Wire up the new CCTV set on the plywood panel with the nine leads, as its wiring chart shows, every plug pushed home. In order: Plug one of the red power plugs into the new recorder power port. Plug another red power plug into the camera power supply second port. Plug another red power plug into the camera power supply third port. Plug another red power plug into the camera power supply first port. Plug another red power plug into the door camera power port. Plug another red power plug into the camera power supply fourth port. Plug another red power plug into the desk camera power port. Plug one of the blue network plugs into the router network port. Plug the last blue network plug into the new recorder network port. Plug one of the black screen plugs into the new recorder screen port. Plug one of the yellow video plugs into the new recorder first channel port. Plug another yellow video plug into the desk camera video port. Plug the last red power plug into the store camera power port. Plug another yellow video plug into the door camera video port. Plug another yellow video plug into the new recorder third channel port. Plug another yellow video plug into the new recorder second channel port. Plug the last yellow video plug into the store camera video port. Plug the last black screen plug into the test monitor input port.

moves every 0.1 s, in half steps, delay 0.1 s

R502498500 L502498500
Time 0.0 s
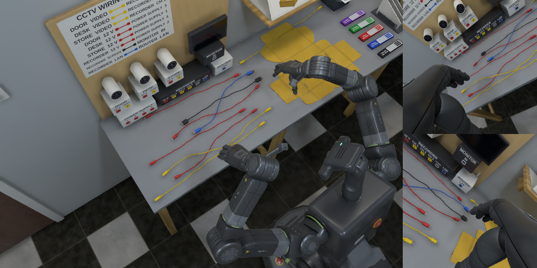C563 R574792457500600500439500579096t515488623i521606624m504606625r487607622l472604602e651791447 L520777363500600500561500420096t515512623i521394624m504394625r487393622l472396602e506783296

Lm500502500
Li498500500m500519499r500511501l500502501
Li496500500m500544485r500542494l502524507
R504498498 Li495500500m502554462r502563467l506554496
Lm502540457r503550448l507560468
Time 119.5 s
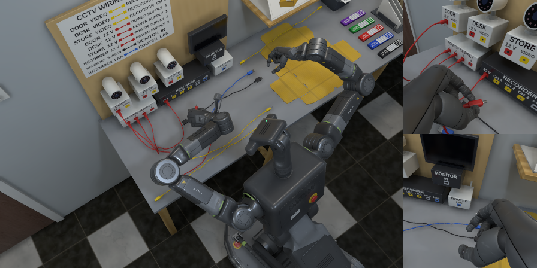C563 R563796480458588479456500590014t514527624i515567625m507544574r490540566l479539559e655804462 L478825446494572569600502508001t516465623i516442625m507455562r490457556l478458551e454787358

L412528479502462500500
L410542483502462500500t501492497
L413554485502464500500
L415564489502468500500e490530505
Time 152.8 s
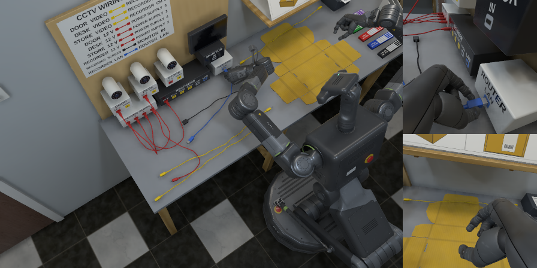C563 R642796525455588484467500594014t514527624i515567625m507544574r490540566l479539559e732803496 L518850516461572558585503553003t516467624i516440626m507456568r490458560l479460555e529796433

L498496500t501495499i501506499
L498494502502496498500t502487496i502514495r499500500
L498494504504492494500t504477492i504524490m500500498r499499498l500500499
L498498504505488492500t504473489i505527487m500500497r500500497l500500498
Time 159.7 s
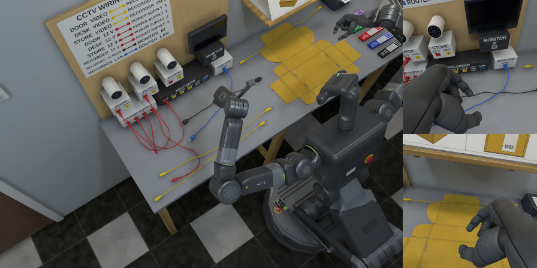C563 R642796525455588484467500594014t514527624i515567625m507544574r490540566l479539559e731804496 L517796443532588535574500432017t515475624i515430625m506457574r490460566l479461559e508803348

B500529500
B499538501
B499546501
B499553501
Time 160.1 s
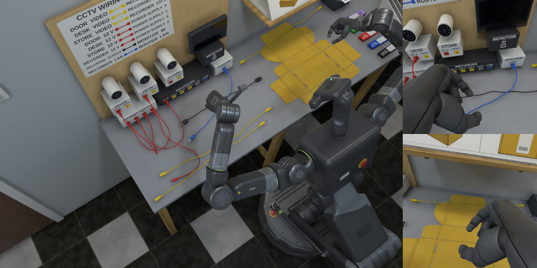C563 R632796518455588484467501594014t514527624i515567625m507544574r490540566l479539559e721803490 L507796437532588535574500432017t515475624i515430625m506457574r490460566l479461559e498803341

B499559501
B499563501
B499566501
B499567501
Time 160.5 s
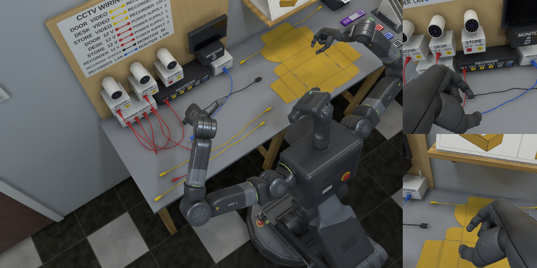C563 R611796504455588484466500594014t514527624i515567625m507544574r490540566l479539559e700804475 L486796422532588535574500433017t515475624i515430625m506457574r490460566l479461559e478803327

B499568501
B499566501
B499563501
B499558501
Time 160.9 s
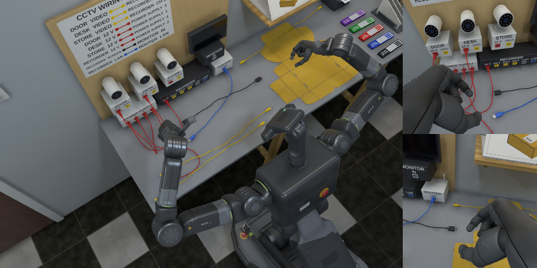C563 R586796487456588484466500594014t514527624i515567625m507544574r490540566l479539559e676804459 L462796404532588535574500433017t515475624i515430625m506457574r490460566l479461559e454803310

B499552501
B500545501
B500536501
B500527500
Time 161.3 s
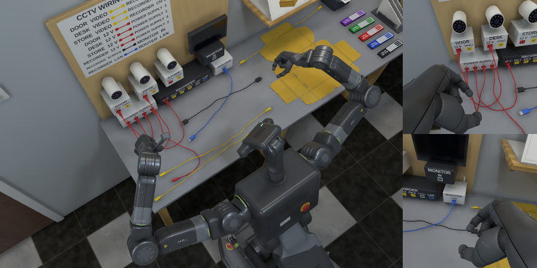C563 R566795473456588484466500594014t514527624i515567625m507544574r490540566l479539559e656804446 L442796390532588535574500433017t515475624i515430625m506457574r490460566l479461559e435803296

B499518500
B500508500
hold
hold
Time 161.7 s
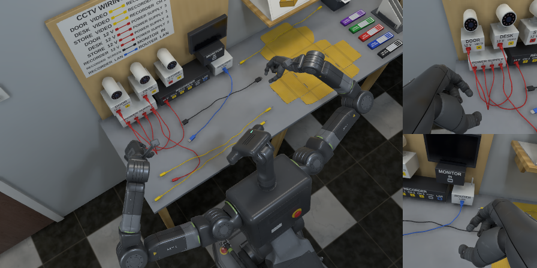C563 R559796468456588484466500594014t514527624i515567625m507544574r490540566l479539559e649804441 L435796386532588535574500433017t515475624i515430625m506457574r490460566l479461559e428803291

hold
hold
hold
hold
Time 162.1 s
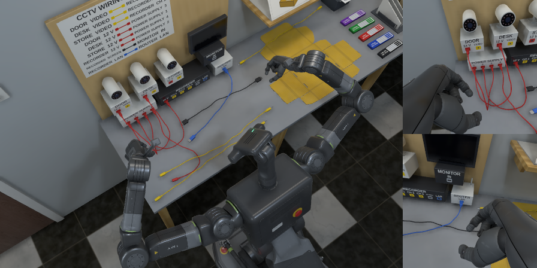C563 R559796469456588483466500594014t514527624i515567625m507544574r490540566l479539559e649804442 L436796386532588535574500433017t515475624i515430625m506457574r490460566l479461559e428803291

hold
R481512491498496502500t501498500i500502500
R458526481498492504500t501497500
R435540471496488506500i500502500
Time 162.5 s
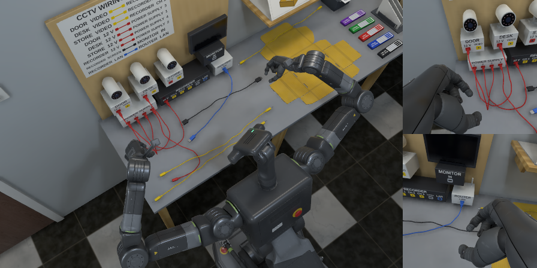C563 R558797469455588483465501594014t515526624i515568625m507544574r490540566l479539559e649804442 L435796386532588535574500433017t515475624i515430625m506457574r490460566l479461559e428803291

R423546466495486508500
R415552465495484508500
R415552465495484508500
R413554463495482508500e464494525
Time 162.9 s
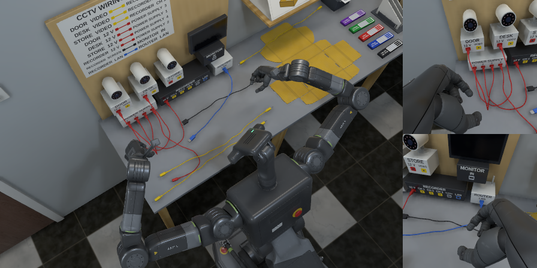C563 R542806462454585476456502590018t515524624i515570625m507544574r490540566l479539559e645804445 L435796386532588535574500433017t515475624i515430625m506457574r490460566l479461559e428803291

R413554463495484510500e460492525
R413554463495484510500e456494528
R415552463495484510500
R413554463495484508500
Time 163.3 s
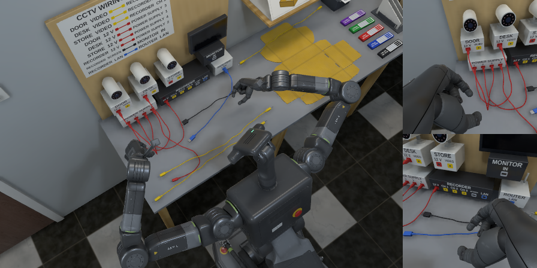C563 R524818454452581466445502584018t515524624i515570625m507544574r490540566l479539559e636803451 L435796386531588535574500433017t515475624i515430625m506457574r490460566l479461559e428803291

R413552465495484508500
R413554465495484510500
R415554463495484510500
R415552465495484510500e422516526
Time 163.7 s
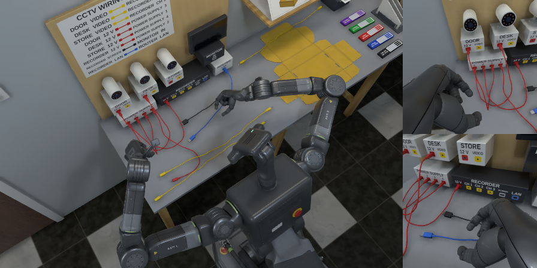C563 R505829447452577457435502576018t515524624i515570625m507544574r490540566l479539559e622804458 L435796386532588535574500433017t515475624i515430625m506457574r490460566l479461559e428803291

R417550467495486508500e422516522
R428546472495488508500e429522518
R442542477496490506500
R467540487498494504500
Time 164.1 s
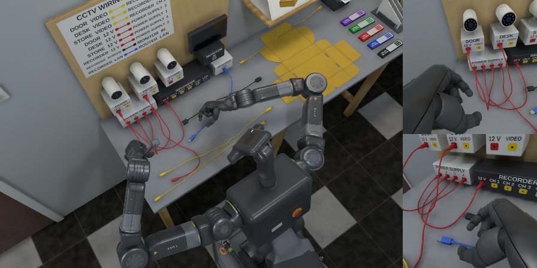C563 R488840439453572449427501568018t515524624i515570625m507544574r490540566l479539559e606808463 L435796386532588535574500433017t515475624i515430625m506457574r490460566l479461559e428803291

R488536495
R500524500500500502500
hold
hold
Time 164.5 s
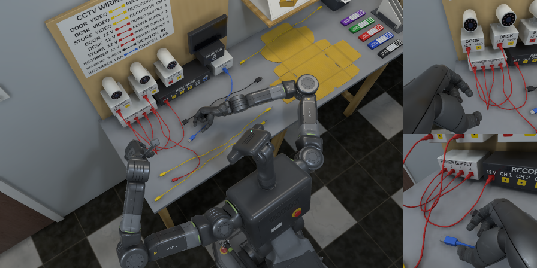C563 R483848437454571447425500566018t515524624i515570625m507544574r490540566l479539559e601813464 L435796386532588535574500433017t515475624i515430625m506457574r490460566l479461559e428803291

hold
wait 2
R504498502
hold
hold
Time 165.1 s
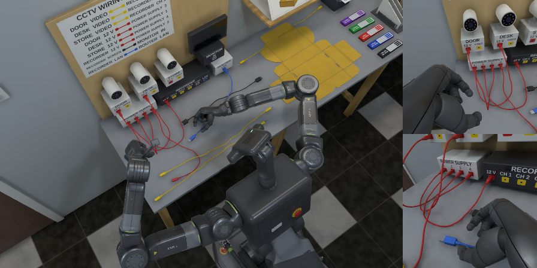C563 R483848437453571447425500566018t515524624i515570625m507544574r490540566l479539559e601813464 L435796386532588535574500433017t515475624i515430625m506457574r490460566l479461559e428803291

hold
R489506487504500498500
R474516474508500495500
R465524467509500493500
R469528468507502493500t500503500i500498500
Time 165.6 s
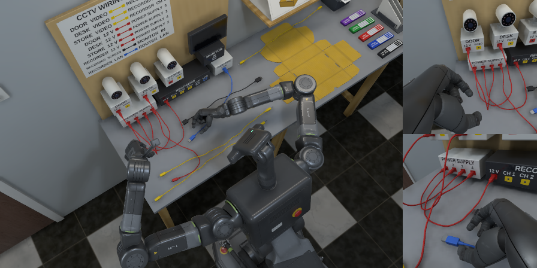C563 R480850435455573449425500566018t515524624i515570625m507544574r490540566l479539559e597813464 L435796386532588535574500433017t515475624i515430625m506457574r490460566l479461559e428803291

R480528478506502496500t500509500i500493500
R493526487t500504500i500496500
R500514494t500507498i500494498m500500499r500500499
R502504498t500501500i500499500m499500500r499500500
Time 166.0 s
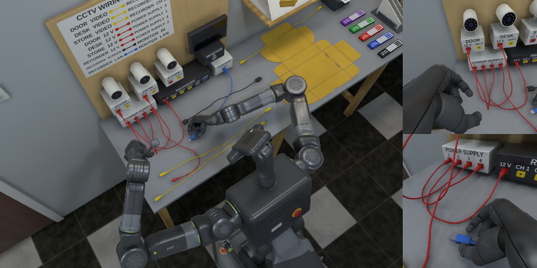C563 R475856430457577452426500567010t515530624i515565625m507544574r490540566l479539559e589815464 L435796386532588535574500433017t515475624i515430625m506457574r490460566l479461559e428803291

Rt499502501i500498501
Rm500500501
Rt498503500i500497500
Rt499508498i501492498m500500499r501500499
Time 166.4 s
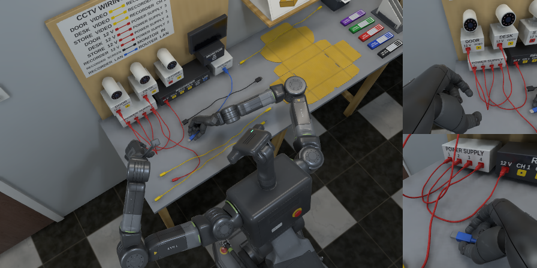C563 R476856430457576452426500567006t517532625i516562626m506544574r490540566l479539559e589816464 L435796386532588535574500433017t515475624i515430625m506457574r490460566l479461559e428803291

Rt500517494i502484494m500500497r501500497l500501498
Rt501524491i504479491l501500497
Rm500500497r500500497l501500497
Rt500523491i503479491m500500497r500500497l501500498
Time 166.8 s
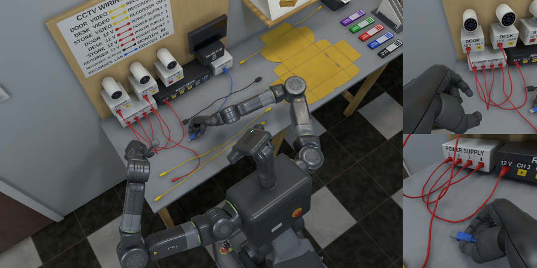C563 R475857430457576452425500567002t517534624i517559625m506544572r490540564l479539557e589816464 L435796386532588535574500433017t515475624i515430625m506457574r490460566l479461559e428803291

Rm500500497l500500498
Rt501522491m500500497r500500497l500500498
hold
R502486500t501520492i500481492m500500497r499500497l500501498e500484498
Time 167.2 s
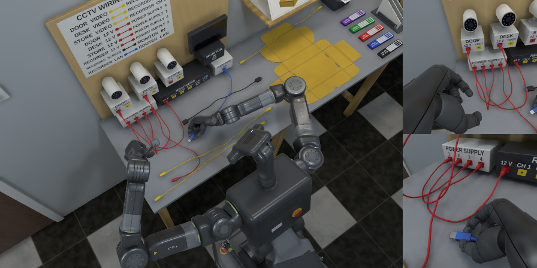C563 R475857430457576452425500567002t517535624i520559625m506544568r491540561l479539555e589816464 L435796386532588535574500433017t515475624i515430625m506457574r490460566l479461559e428803291

R502460500
R508444505500506500500t502516495i499484494m500500497r500501498l500501498
R519452515500520500500t503509498i498490497m500500497
R526468524500532502500t503507498i498493497m500501498r500501499l500501499
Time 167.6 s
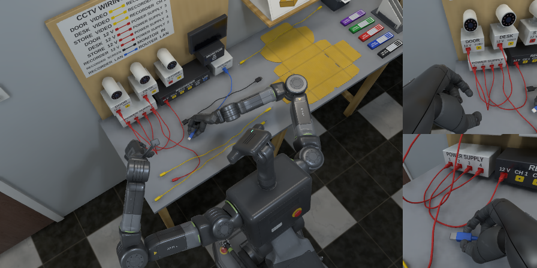C563 R476850431456577453427500568001t516535624i519559625m506544565r490540558l479540552e590811464 L435796386532588535574500433017t515475624i515430625m506457574r490460566l479461559e428803291

R526482528500536504500t503507498i500493498r499501499
R528492530500538504500t501506498i500495498
R528498528500538502500t500506498i501494498r500502500
R526498528500538502500t499507498i501492498
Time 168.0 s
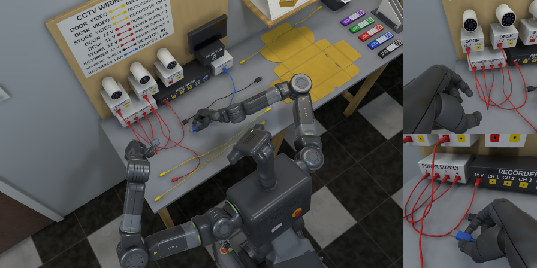C563 R480846437445576465445499584003t518534624i516560625m506545563r490541557l478541551e594810464 L435796386532588535574500433017t515475624i515430625m506457574r490460566l479461559e428803291

R526496528500538502500t500510497i502490497r500501500e500494500
R528496528500538502500t500509497i501491497
R526496528500540502500t500510497i501490497r500500499l500501500
R526498528500538502500t500512496i501488496
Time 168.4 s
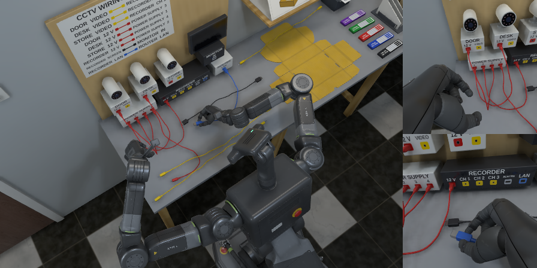C563 R486846443436575482471498596003t518534624i516560625m506545563r490543557l478541551e594810464 L435796386532588535574500433017t515475624i515430625m506457574r490460566l479461559e428803291

R526496528500538500500t500514496i502486496
R526496526500538500500t500511497i502489496
R524496526500538502500t500508498i501491497m500500499l500500499
R524498528500538502500t500509497
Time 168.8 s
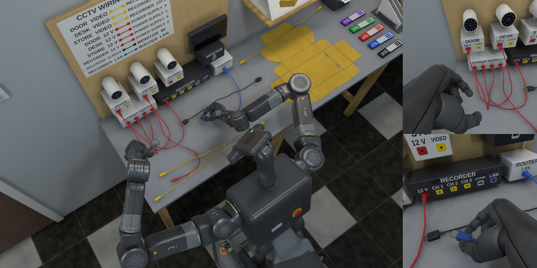C563 R491846450433574500498498600003t517535624i516560625m506545563r490543556l478542551e591809464 L435796386532588535574500433017t515475624i515430625m506457574r490460566l479461559e428803291

R524498528500540502500t500507498i501493498
R526496528500540502500t500506498i501494498m500500501l501500501e474490496
R524496528500538502500m500500502r500500501l501499501e478486496
R524496528500538500500t500505498i501494498l501499502e475472492
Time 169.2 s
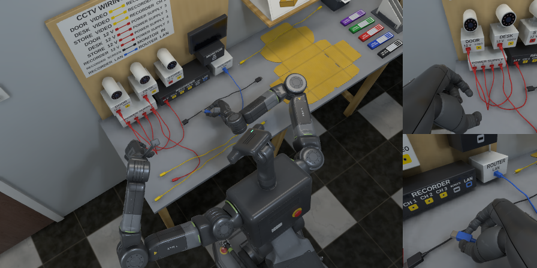C563 R495845457434573519527498596003t517534624i516560625m506545562r490543556l478542551e587809463 L435796386532588535574500433017t515475624i515430625m506457574r490460566l479461559e428803291

R524498528500538500500t500506498r500500501e473454486
R522498530500538502500t500509497i501491497e475448484
R521498532500538502500l500500499e472454482
R519500537500538502500t500510497i502490497m500500499r499500499l500501499e470458480
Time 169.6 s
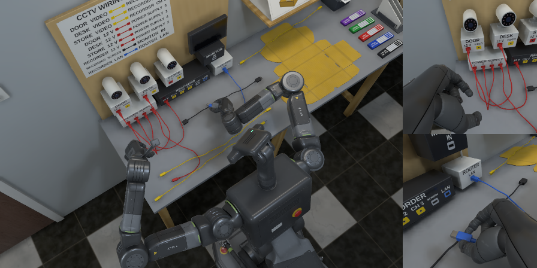C563 R500845464441572537552499586003t517534624i516560625m506545564r490543557l478541552e582800461 L435796386532588535574500433017t515475624i515430625m506457574r490460566l479461559e428803291

R517500539500540502500e468456478
R513502541500538502500e464460477
R511504543500538500500e466466479
R508506550500538500500r500501499e464472477
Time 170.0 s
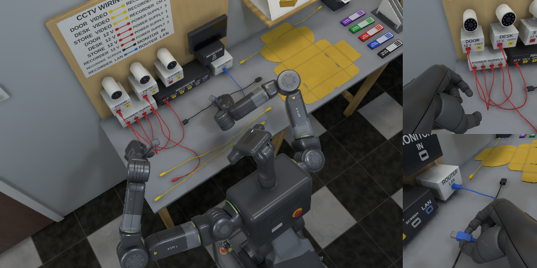C563 R504846473452571552573500568003t517534624i516559625m506545563r489543557l478542551e576791457 L435796386532588535574500433017t515475624i515430625m506457574r490460566l479461559e428803291

R502508556500536502500e463488483
R491514561500526502500
R475512564500514502500
R470512557t500511497i501489496
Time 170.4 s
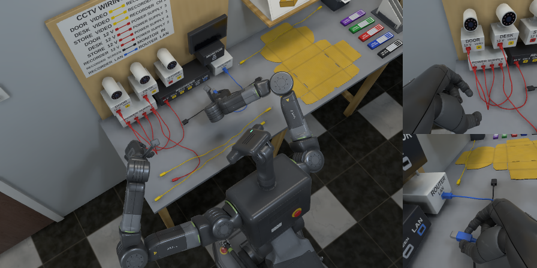C563 R504848485466571562588500548003t517534624i516559625m506545563r490543556l478542551e569789454 L435796386532588535574500433017t515475624i515430625m506457574r490460566l479461559e428803292

R471506544500500500500t501513496i502487495
R482500528t501515495i502484494
R493498513t501513496i502487495
Rt500510497i501490497
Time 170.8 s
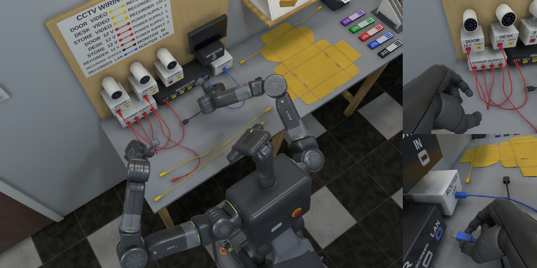C563 R498850495467571562589500546003t517534624i516559625m506545563r490543556l478542551e564793454 L435796386532588535574500433017t515475624i515430625m506457574r490460566l479461559e428803292

Rt500509497i501491497
hold
R502498500500498500500t500509498
R500498506500492498500
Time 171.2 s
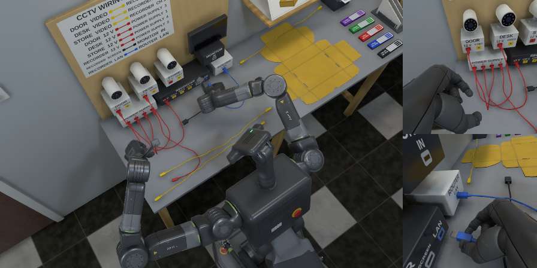C563 R498850495467571562589501546003t517534624i516559625m506545563r490543556l478542551e564793454 L435796386532588535574500433017t515475624i515430625m506457574r490460566l479461559e428803292

R499498512500484498500
R499496514500484498500
R499496512500486498500t500508498i501492498
R498496506500492498500
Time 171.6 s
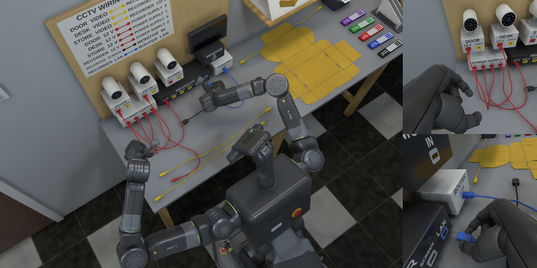C563 R497850497463571559584499554003t517534625i516559625m506545563r490543556l478542551e567793454 L435796386532588535574500433017t515475624i515430625m506457574r490460566l479461559e428803292

R502498502t500507498i501493498
Rt500506498r500499500
Rt500505498i501494498m500500501r500499501l501499501
Rt500505499i500495499m500500502r500499502
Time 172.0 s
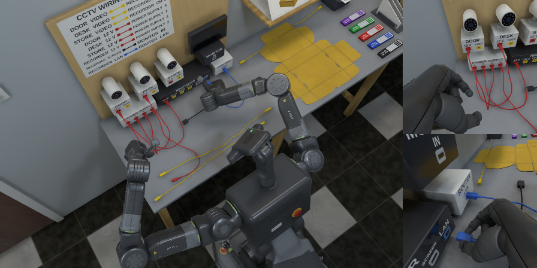C563 R497850498462572558582498557003t517534625i516559625m506545563r490543556l478542551e568793455 L435796386532588535574500433017t515475624i515430625m506457574r490460566l479461559e428803292

R502496500500498502500m500499503l501499502
R502496500500496502500t501507498i501494498
R502496502502494504500t500505499i501494498m500500501
R500498506t500504499i501496499r500500501
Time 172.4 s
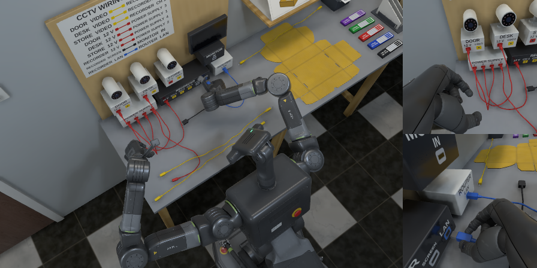C563 R497850498460572557582499558003t517534625i516560626m507544566r490542558l479541553e568792455 L435796386532588535574500433017t515475624i515430625m506457574r490460566l479461559e428803292

R497498508m500500501l500500501
R495498510m500500502r500499501
R497498508r500499501
R498496506
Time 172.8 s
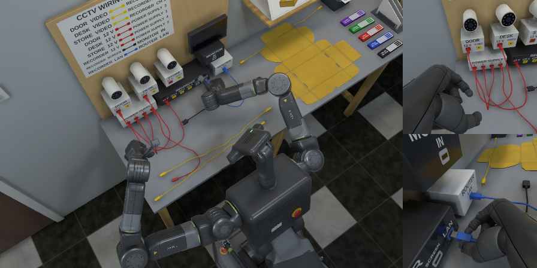C563 R496850500459571557581499559004t517533625i516560626m507544567r490542559l478541554e568793455 L435796386532588535574500433017t515475624i515430625m506457574r490460566l479461559e428803292

R498496504500500500500
hold
hold
hold
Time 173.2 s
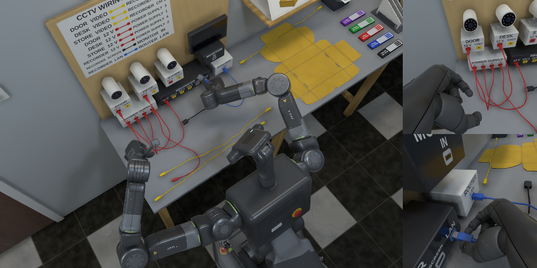C563 R495849500459571557581499559003t516534625i516560626m507544567r490541560l478541554e568793455 L435796386532588535574500433017t515475624i515430625m506457574r490460566l479461559e428803292

R500496504498506504500t502510497i501489496m500500501r500500501l501500501
R496496506494510506500t503520492i503480491m499500500r500501500l501500500
R494496506495512508500t505530487i506471486m500500498r500501498l500500499
R495498508495514508500m500500497l500500498
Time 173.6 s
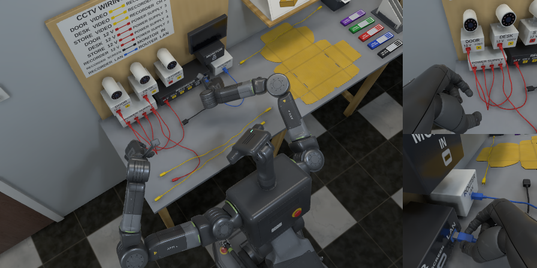C563 R495849501459571557583502556002t515534624i516559625m506544568r490541560l479541555e567794455 L435796386532588535574500433017t515475624i515430625m506457574r490460566l479461559e428803292

R495500508495514508500m500500497r500501497l500501498
R495500508495514510500t506530487m500500497l500501498
R493500511495514510500m500501498r500501498
R491500513495512508500
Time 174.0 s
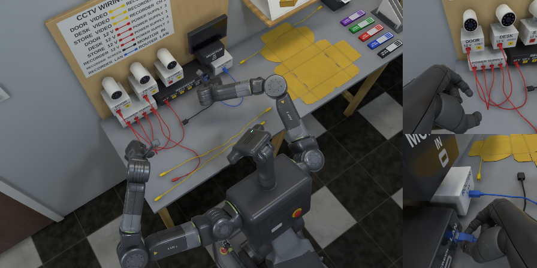C563 R494849502461571558587509548001t514535624i516558625m506544564r490543557l478541552e565795454 L435796386532588535574500433017t515475624i515430625m506457574r490460566l479461559e428803292

R491500515496508506500
R491502515498504504500t510529487
R495502510
hold
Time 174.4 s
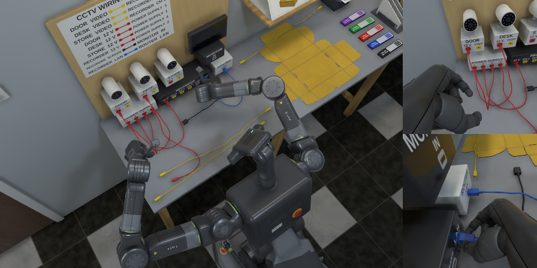C563 R493849503462571559590514541001t512536624i516559625m506545563r490543556l478542551e563796454 L435796386532588535574500433017t515475624i515430625m506457574r490460566l479461559e428803292

hold
R500500504
R504498500500500500500t508522492i504478491
R504498500t503508498i501492498
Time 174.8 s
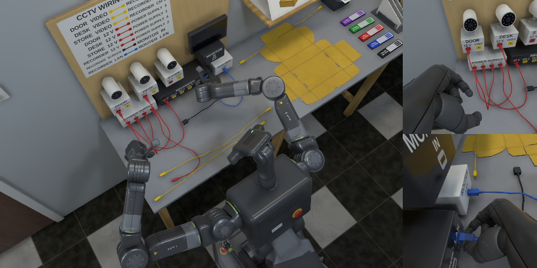C563 R493849503462571559590514541001t513536624i516559625m506545563r490543556l478542551e563796454 L435796386532588535574500433017t515475624i515430625m506457574r490460566l479461559e428803292

R502498500t499500500i500501500
Rt499499500i499501500
Rt500499500i500501500
Rt501498499i500501499
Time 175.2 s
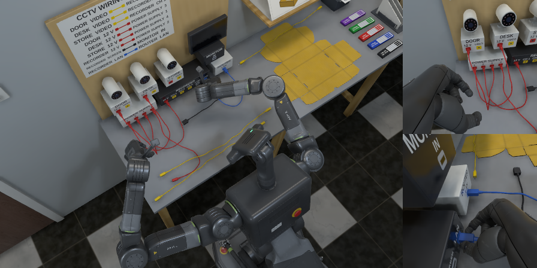C563 R493849503462571559590514541004t512534624i515562626m506545563r490543556l478542551e563796454 L435796386532588535574500433017t515475624i515430625m506457574r490460566l479461559e428803292

Rt501493500i500505500m500500502r500499501l500499501
Rt502491500i499509499m500501504r500500503l500499504
Ri499506500m500499506r500498506l500499503
Rt502497500m500500504r500499503l501498503
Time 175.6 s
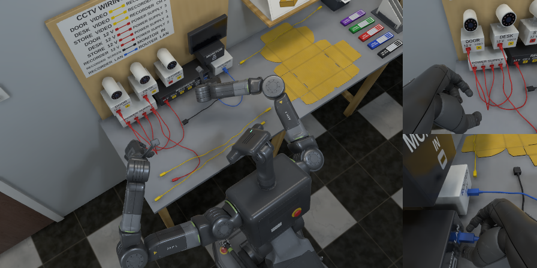C563 R493849503462571559590514541015t513527624i515568625m507545566r490543559l478541554e563796454 L435796386532588535574500433017t515475624i515430625m506457574r490460566l479461559e428803292

Rm500498505r500497504l501498503
Ri500499500r500498503l501499503
R504498498m500499504r500499504
Rr500500502l500500502
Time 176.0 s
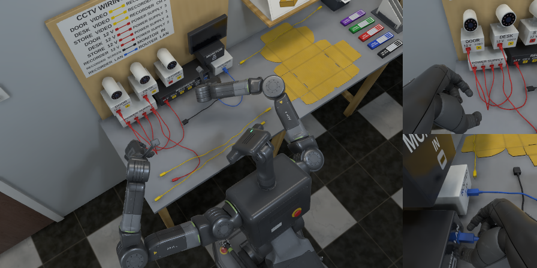C563 R493849503462571559590514541016t515525624i515570625m507543572r490539564l479539557e563796454 L435796386532588535574500433017t515475624i515430625m506457574r490460566l479461559e428803292

hold
Rr500501501
R502498500
hold
R509490489t500496500i500503500
R522478470
